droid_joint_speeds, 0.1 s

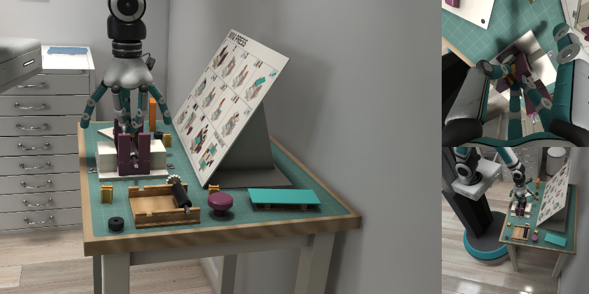R joints -16 12 140 0 26 88, 388 96 84, 2 0 -100, 32 -95 1, 10, tips 0 -25 147, 89 -29 145, 7 5 147, -5 5 149, -89 -29 145. Torso joints 654. Base. Camera 594 -854 411, -1 94 -35, 100 3 7

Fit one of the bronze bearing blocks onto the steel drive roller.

[0.00, 0.08, 0.00, 0.00, -0.07, 0.00, 1.00, 0.000, 0.000, 0.000, 0.000, 0.000, 0.000, 0.000, 0.000, 0.000, 0.000, 0.000, 0.000, 0.000, 0.000, 0.000, 0.000, 0.000, 0.000, 0.00]
